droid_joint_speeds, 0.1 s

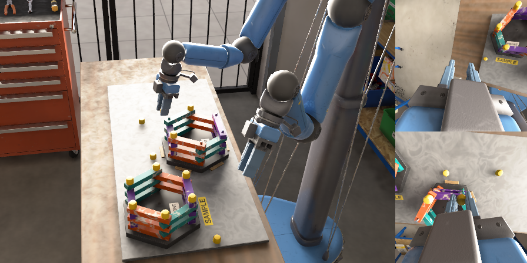R joints -24 24 88 -2 -101 9, 563 -5 1051, 17 4 -98, 26 -97 0, 23. L joints 41 15 132 0 -114 -45, 424 516 1227, 41 36 -84, 1 -92 -39, 32. Torso joints 844. Base. Camera 744 1328 2020, -18 -76 -62, -98 19 4

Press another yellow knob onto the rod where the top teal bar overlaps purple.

[-0.05, -0.19, 0.12, -0.01, 0.06, 0.05, 1.00, 0.00, 0.00, 0.00, 0.00, 0.00, 0.00, 0.66, 0.000, 0.000, 0.000, 0.00]
